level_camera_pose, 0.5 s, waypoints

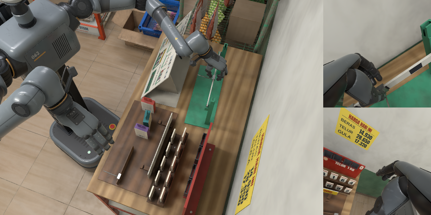R -219 800 346, 0 100 0, 79 0 -61, 96, tips 17 -13 122, 29 106 123, 6 107 125, -18 107 121. L 225 1129 771, 0 100 -1, -97 0 26, 21, tips 17 -28 124, 25 -65 125, 6 -65 125, -13 -40 66. Camera 1323, -2 88 47, 100 2 0
R445700336500600500579500439096t500500500i500500500m500500500r500500500 L556782443500600499403500526021t500500500i500500500m500500500r500500500

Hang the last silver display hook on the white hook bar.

L524778411498600493404500528021
